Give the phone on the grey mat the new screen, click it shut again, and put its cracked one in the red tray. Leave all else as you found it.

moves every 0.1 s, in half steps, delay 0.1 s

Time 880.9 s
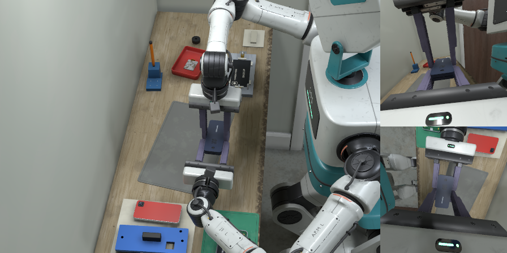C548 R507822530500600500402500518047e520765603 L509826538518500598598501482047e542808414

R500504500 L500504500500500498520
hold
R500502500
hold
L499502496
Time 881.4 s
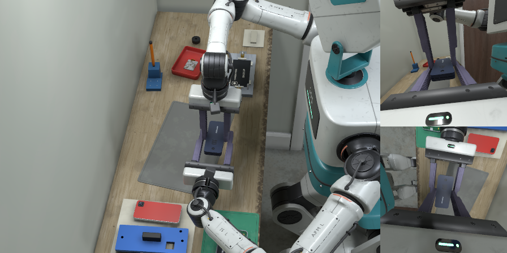C548 R507823530500600500402500518047e520765603 L509826538518500598598500482067e542808415

L496502481
L491500461
L488500437
L486500419
L484500411
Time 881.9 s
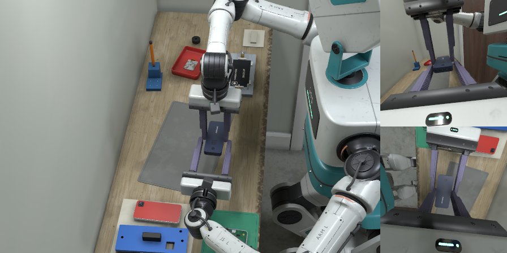C548 R507823530500600500402500518047e520765603 L507827528518500598598500482067e545807411

R498500502 L485500415
R489502517500502500500 L487500433
R479506534500504500500e506500527 L492500455
R467516553500504500500 L497500478e503490495
R459526565500506500500
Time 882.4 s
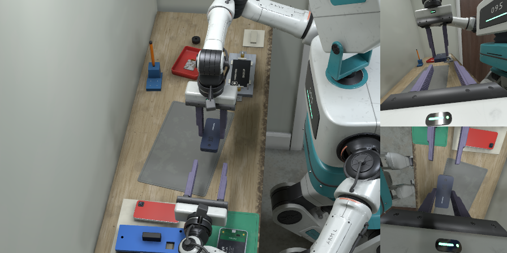C548 R504824535500600500402500520047e521765606 L504827510518500598598500482067e552805405

R463548562502506500500 L498500500
R470568548502504502500
R483582526 L500500500
R492586510
R497574503500502500500
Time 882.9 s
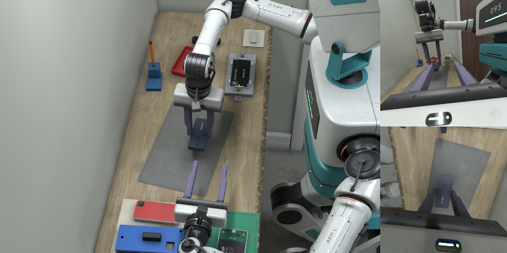C548 R497841547499600501403499523047e522774617 L504827510518500598598500482067e552804405

R500554500
R500534500
R500520500500500500519
R500508500
hold
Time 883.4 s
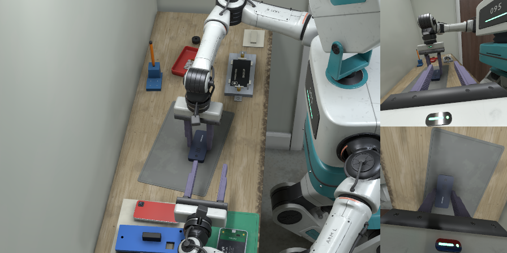C548 R496852547500600501403499524047e521781618 L504827510518500598598500482067e552804405

hold
hold
hold
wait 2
R500480500
R500458500
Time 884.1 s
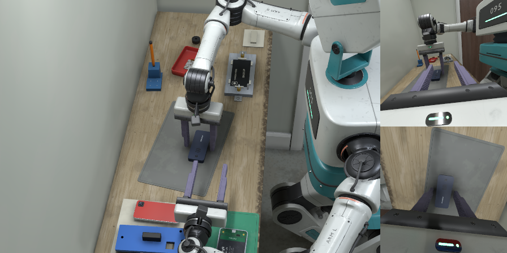C548 R496852547500600501403499524066e521781618 L504827510518500598598500482067e552804405

R500436500
R500426500
R500434500
R502454500
R500476500
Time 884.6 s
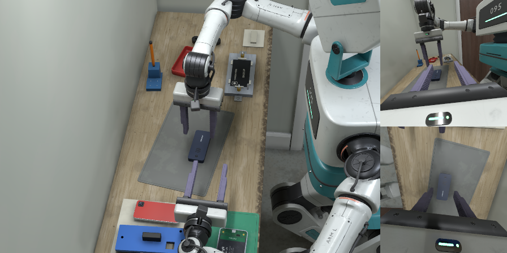C548 R496835547499600500403499524066e522773617 L504827510518500598598500482067e552804405

hold
R500500500
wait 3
R500502500
hold
hold
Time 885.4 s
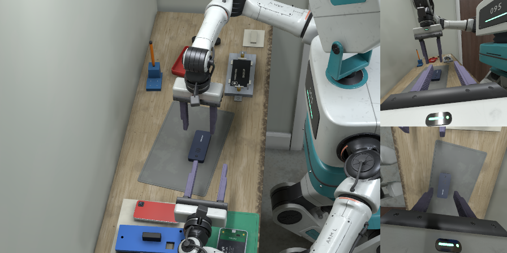C548 R496834547500600501403499524066e522772617 L504827510518500598598500482067e552804405

hold
hold
hold
hold
hold
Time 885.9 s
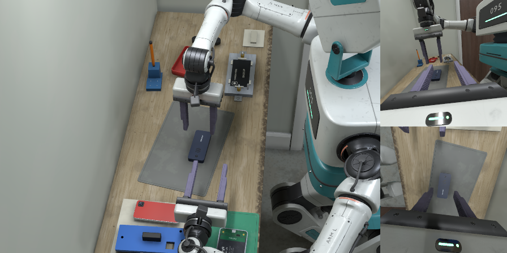C548 R496834547500600501403499524066e522772617 L504827510518500598598500482067e552804405

hold
hold
hold
hold
hold
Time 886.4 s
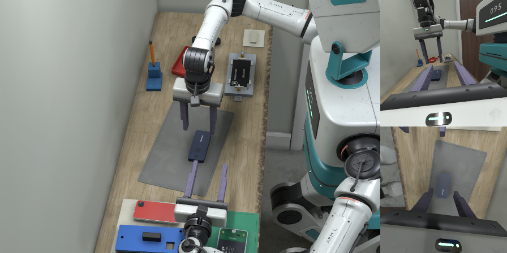C548 R496834547500600501403499524066e522772617 L504827510518500598598500482067e552804405

done
